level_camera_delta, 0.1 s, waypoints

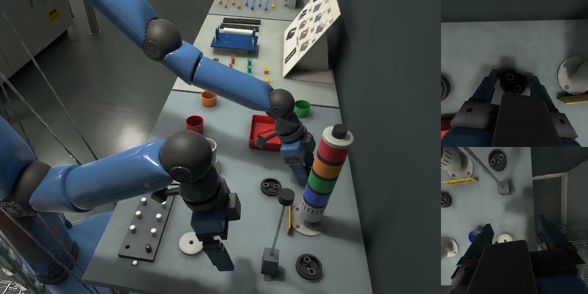R 24 547 324, 29 96 -3, -9 0 -100, 94. L 253 661 601, 45 87 -18, -38 0 -92, 68. Base. Camera 1503, 2 69 72, 100 -2 0

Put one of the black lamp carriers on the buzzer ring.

R500500500500500500460 L500500500500500501482 B500499500
